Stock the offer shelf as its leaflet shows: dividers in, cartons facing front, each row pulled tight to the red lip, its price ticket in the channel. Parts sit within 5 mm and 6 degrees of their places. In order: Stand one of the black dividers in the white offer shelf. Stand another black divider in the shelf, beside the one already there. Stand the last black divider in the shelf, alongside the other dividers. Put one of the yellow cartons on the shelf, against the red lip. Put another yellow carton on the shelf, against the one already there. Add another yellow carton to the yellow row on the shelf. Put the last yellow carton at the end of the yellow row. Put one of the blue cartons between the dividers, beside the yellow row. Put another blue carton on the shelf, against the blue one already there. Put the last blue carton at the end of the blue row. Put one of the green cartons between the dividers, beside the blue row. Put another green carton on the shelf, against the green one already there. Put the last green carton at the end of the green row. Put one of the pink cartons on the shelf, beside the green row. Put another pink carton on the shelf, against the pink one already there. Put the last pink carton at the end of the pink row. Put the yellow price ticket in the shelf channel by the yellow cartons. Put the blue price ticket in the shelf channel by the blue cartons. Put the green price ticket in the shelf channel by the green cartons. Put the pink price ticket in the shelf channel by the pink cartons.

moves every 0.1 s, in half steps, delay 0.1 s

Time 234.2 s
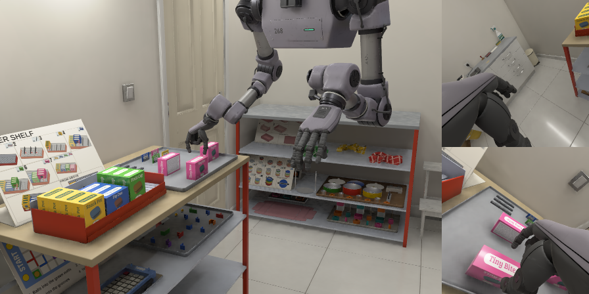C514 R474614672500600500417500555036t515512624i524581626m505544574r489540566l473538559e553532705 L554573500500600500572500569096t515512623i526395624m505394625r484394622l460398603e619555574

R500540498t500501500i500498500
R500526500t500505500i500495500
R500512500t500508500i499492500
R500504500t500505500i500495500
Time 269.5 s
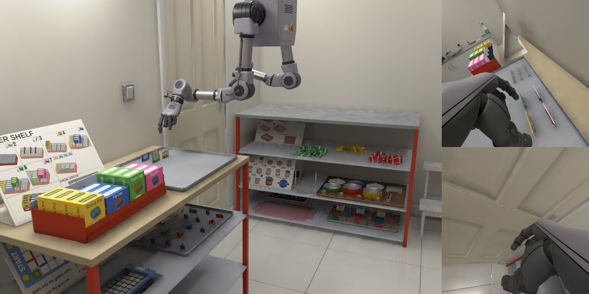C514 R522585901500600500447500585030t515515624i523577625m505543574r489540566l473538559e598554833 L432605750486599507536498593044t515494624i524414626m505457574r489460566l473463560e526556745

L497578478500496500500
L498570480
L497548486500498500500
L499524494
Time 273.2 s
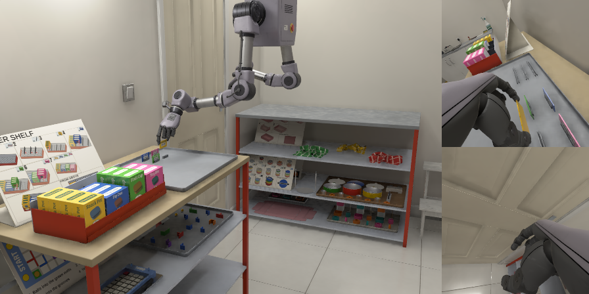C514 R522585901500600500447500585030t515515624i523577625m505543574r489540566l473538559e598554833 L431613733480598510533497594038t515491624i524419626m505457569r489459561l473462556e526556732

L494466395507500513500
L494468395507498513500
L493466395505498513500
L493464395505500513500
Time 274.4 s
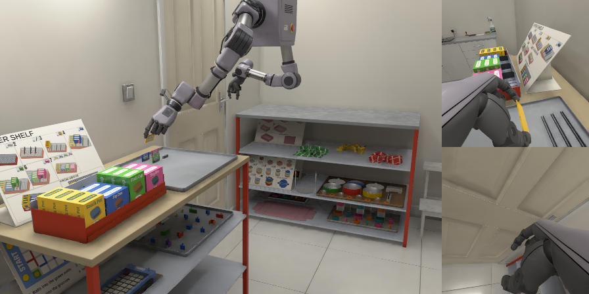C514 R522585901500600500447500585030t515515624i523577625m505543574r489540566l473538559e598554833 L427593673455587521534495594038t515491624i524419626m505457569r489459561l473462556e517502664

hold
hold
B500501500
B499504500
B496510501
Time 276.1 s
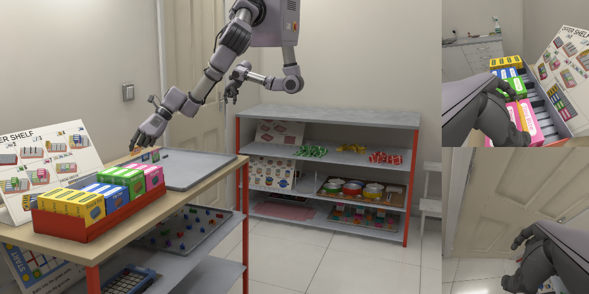C514 R514585842500600500445500584030t515515624i523577625m505543574r489540566l473538559e591554771 L423593612455587521532494595038t515491624i524419626m505457569r489459561l473462555e511499600

L500500500 B473569502
B474567502
B474565503
B474565502
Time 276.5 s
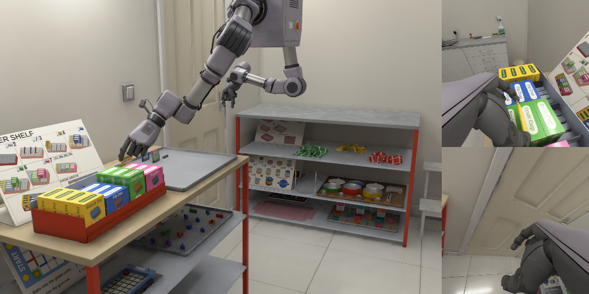C514 R510585811500600500445500583030t515515624i523577625m505543574r489540566l473538559e588554740 L421593581455587521531494595038t515491624i524419626m505457569r489459561l473462556e509499569

B476562502
B477559502
B479553502
B481548502
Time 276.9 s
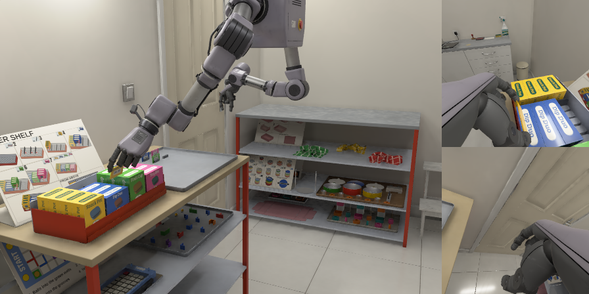C514 R507585783500600500444500583030t515515624i523577625m505543574r489540566l473538559e586554714 L419593552454587520531494595038t515491624i524419626m505457569r489459561l473462555e508499542

B484543502
Lt500496500r500500499l500500499 B486536501
B488530501
B491523501
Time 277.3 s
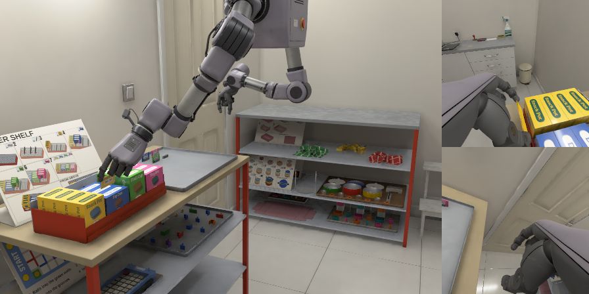C514 R505585764500600500444500583030t515515624i523577625m505543574r489540566l473538559e584554697 L418593533454587520530494595038t515491624i524420626m505457569r488459561l473462555e507499525

B494516501
B497508500
hold
hold
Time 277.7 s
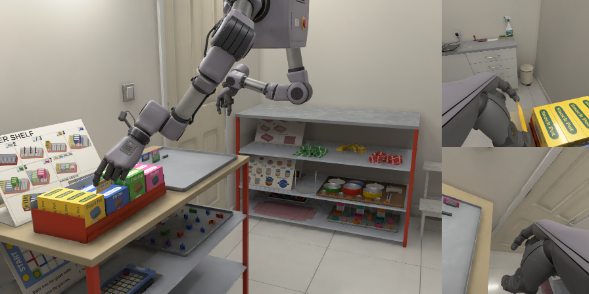C514 R505585757500600500444500583030t515515624i523577625m505543574r489540566l473538559e583554692 L418593527454587520530494595038t515491624i524420626m505457569r488459560l473462555e506499520

hold
hold
hold
L498520500500500502500
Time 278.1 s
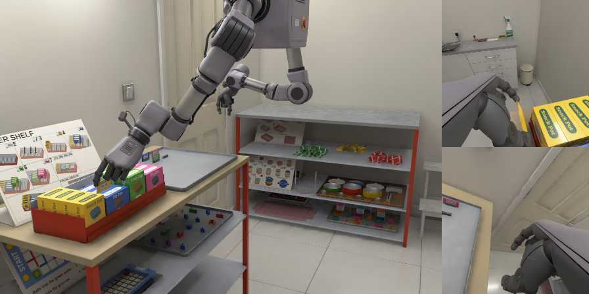C514 R505585758500600500444500583030t515515624i523577625m505543574r489540566l473538559e584554692 L418593527454587520530494595038t515491624i524420626m505457569r488459560l473462555e506499520

L496544501501500506500
L495572505504500509500
L491588506504500511500
L490596510505500513500
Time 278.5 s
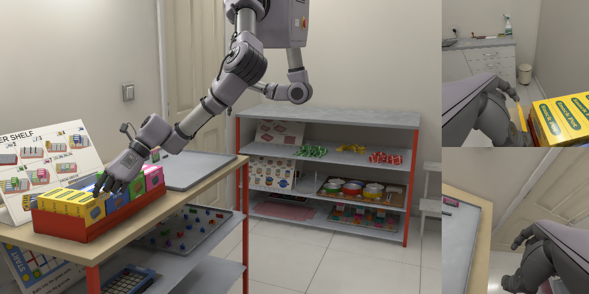C514 R505585758500600500444500583030t515515624i523577625m505543574r489540566l473538559e583554692 L416606527450584522531493595038t515491624i524420626m505457569r488459560l473462555e516522531

L490596510505500513500
L486574511
L484550512503500504500
L487524507
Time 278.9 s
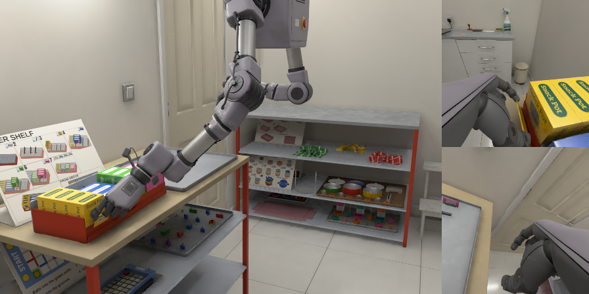C514 R505585758500600500444500583030t515515624i523577625m505543574r489540566l473538559e583554692 L412622530445580524531493595038t515491624i524420626m505457569r488459560l473462555e514537546

hold
L500502498
L500500500
L498502502
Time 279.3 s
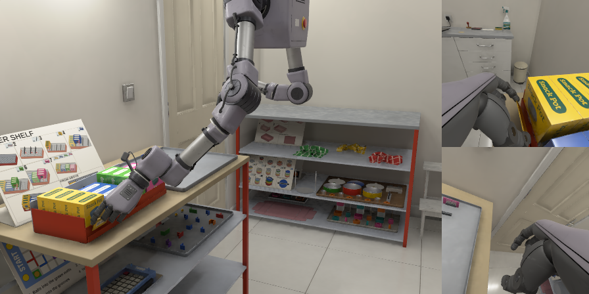C514 R505585758500600500444500583030t515515624i523577625m505543574r489540566l473538559e583554692 L412623530445580525531493595038t515491624i524420626m505457569r488459560l473462555e513538547

L496506503
L493512504500498502500
L493514504
L496516503
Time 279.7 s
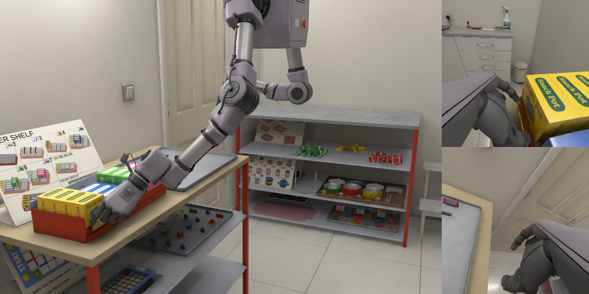C514 R505585758500600500444500583030t515515624i523577625m505543574r489540566l473538559e583554692 L411625530444579524531493595038t515491624i524420626m505457569r488459560l473462555e511540550

L500516502
L500512502
L500508500
hold
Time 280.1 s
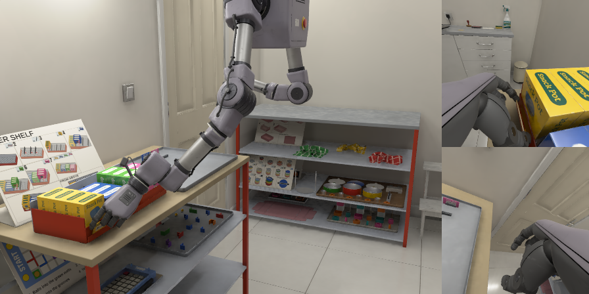C514 R505585758500600500444500583030t515515624i523577625m505543574r489540566l473538559e583554692 L411627531444579524531493595038t515491624i524420626m505457569r488459560l473462555e510541552

hold
hold
Lt501498500i500502500
Lt500499500i500500501
Lt500501500i500499500
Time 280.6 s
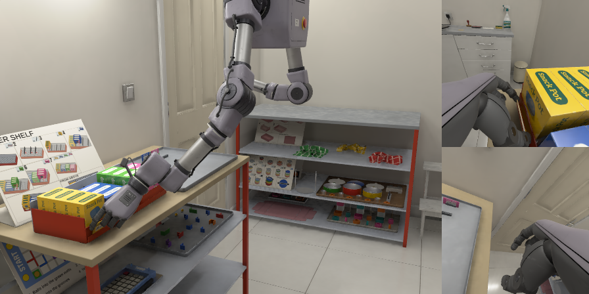C514 R505585758500600500444500583030t515515624i523577625m505543574r489540566l473538559e583554692 L411628531444579524531493595039t515491624i524419626m505457569r488459560l473462555e510541552

hold
Lt500501500i500499499
Lt500502500i500498500
Lt500504500i501496500
